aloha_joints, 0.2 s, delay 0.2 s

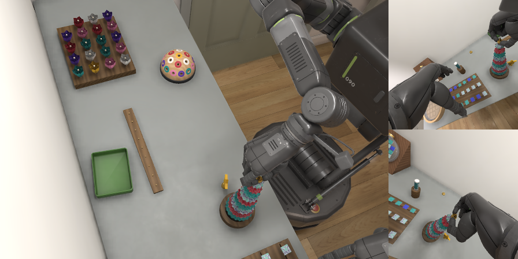R joints 132 6 -102 80 -96 77 -91, 574 63 246, 8 12 -99, 98 -20 5, 3, tips 17 33 106, 18 59 108, 6 43 68, -10 41 61, -21 40 55. L joints 117 57 -70 95 89 -88 29, 534 277 293, -2 -8 -100, -98 20 0, 96, tips 15 12 123, 21 -106 124, 4 -106 125, -13 -107 122, -28 -104 102. Torso joints 183. Camera 901 168 978, -34 -34 -88, -82 56 9
[2.040, 0.992, -1.230, 1.652, 1.555, -1.542, 0.512, 1.00, 0.015, 0.012, 0.123, 0.021, -0.106, 0.124, 0.004, -0.106, 0.125, -0.013, -0.107, 0.122, -0.028, -0.104, 0.102, 2.309, 0.100, -1.780, 1.398, -1.674, 1.350, -1.581, 0.03, 0.017, 0.033, 0.106, 0.018, 0.059, 0.108, 0.006, 0.043, 0.068, -0.010, 0.041, 0.061, -0.021, 0.040, 0.055, 0.183]

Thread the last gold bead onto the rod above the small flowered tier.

[2.040, 0.992, -1.230, 1.652, 1.555, -1.542, 0.512, 1.00, 0.015, 0.012, 0.123, 0.021, -0.106, 0.124, 0.004, -0.106, 0.125, -0.013, -0.107, 0.122, -0.028, -0.104, 0.102, 2.306, 0.099, -1.782, 1.402, -1.678, 1.347, -1.575, 0.02, 0.018, 0.033, 0.106, 0.018, 0.058, 0.109, 0.006, 0.043, 0.069, -0.010, 0.041, 0.061, -0.021, 0.040, 0.056, 0.183]
